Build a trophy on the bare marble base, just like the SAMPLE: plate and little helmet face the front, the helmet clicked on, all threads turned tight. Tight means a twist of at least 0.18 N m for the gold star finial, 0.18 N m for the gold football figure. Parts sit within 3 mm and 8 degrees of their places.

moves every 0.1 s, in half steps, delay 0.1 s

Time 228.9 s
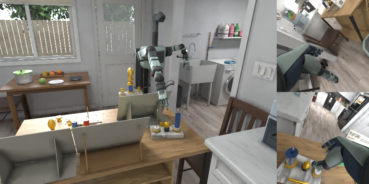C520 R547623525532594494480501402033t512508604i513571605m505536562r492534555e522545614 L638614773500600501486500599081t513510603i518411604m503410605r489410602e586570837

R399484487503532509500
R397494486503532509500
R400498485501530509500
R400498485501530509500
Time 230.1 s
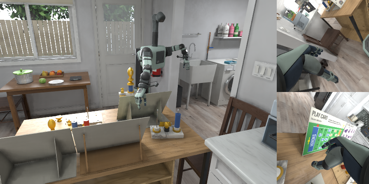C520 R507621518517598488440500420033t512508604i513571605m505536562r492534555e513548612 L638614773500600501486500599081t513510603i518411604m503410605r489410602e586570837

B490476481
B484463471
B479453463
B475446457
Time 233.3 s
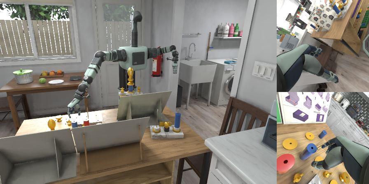C520 R388646530513598483421500438033t513508604i513571605m505536562r492534555e423555606 L595614728501600500512500599081t513510603i518411604m503410605r489410602e561570803

R505514466
R505522466
R502524473t500503500i500498500
R500526485t500506500i500495500
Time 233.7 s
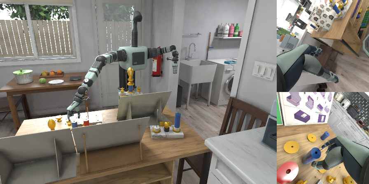C520 R389649524513598484421500438033t513508604i513571605m505536562r492534555e424564605 L595614727501600500512499599081t513510603i518411604m503410605r489410602e562570803

R501524496i500495500
R500514500t500505500i500495500
R499504502t500504500i500495500
R501502503i500495500
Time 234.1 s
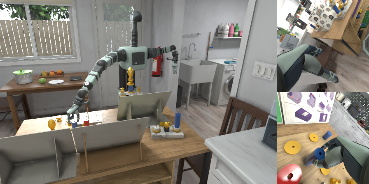C520 R389654522513598484421500438024t513513604i513566605m505536562r492534555e425572605 L595614728501600500512500599081t513510603i518411604m503410605r489410602e561570803

Rt500503500i500495500
Rt500503500i500495500
R499498502t500504500i500495500
Rt500502500i500497500
Rt500508499i501491498m500500498r500500499
R499494502t501514497i502486496m500500497r500500497
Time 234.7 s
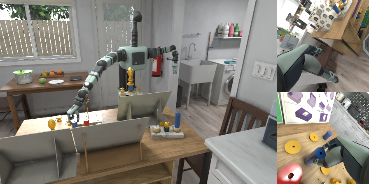C520 R389654522513598484421500438019t513516604i512561606m505536562r492534555e425572605 L595614728501600500512500599081t513510603i518411604m503410605r489410602e561570803

R499474502t501515497i502485496
R501448503t501517496i502485496m500500497
R508424502500498500500m500500497r500500498
R515410500502496501500r500500498
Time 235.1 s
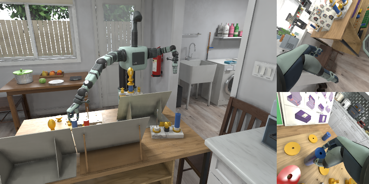C520 R389649522513598483421500438018t513517604i513559605m505536559r492534552e425567605 L595614727501600500512499599081t513510603i518411604m503410605r489410602e561570803

R525404500501494503500i502485496m500500497r500500498
R539408498501494503500
R552416495502494501500m500500497r500500498
R565426493502494501500
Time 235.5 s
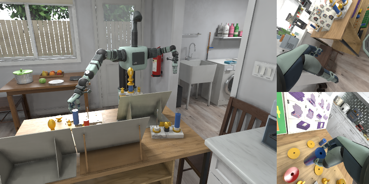C520 R394630522512598484424499435018t512517604i513559605m505536556r492534550e427549606 L595614728501600500512500599081t513510603i518411604m503410605r489410602e561570803

R576436491500494500500
R576450491500496500500t502516496m500501499r500501498
R550470495
R519488500502498501500
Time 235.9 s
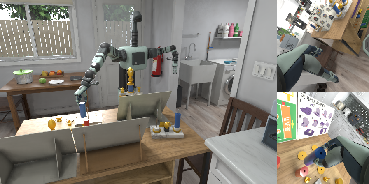C520 R409617520513598485426499432018t512517604i513559605m505536554r492534549e434538607 L595614728501600500512499599081t513510603i518411604m503410605r489410602e562570803

hold
Rm500501499r499501499
hold
hold
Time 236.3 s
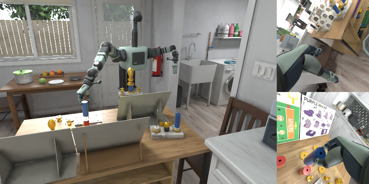C520 R412616520513598486427500432018t513517604i513559605m505537553r492535547e436537607 L595614728501600500512500599081t513510603i518411604m503410605r489410602e561570803

B501503502
B505512510
B510525520
B515539530
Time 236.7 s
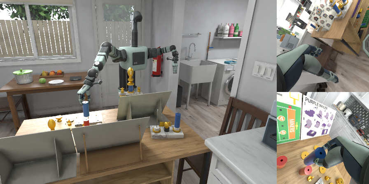C520 R415616519513598487428500431019t513517604i513559605m505538552r491536546e439538607 L596614729501600501511499599081t513510603i518411604m503410605r489410602e563570804

B519549538
B521556543
B522558545
B521558545
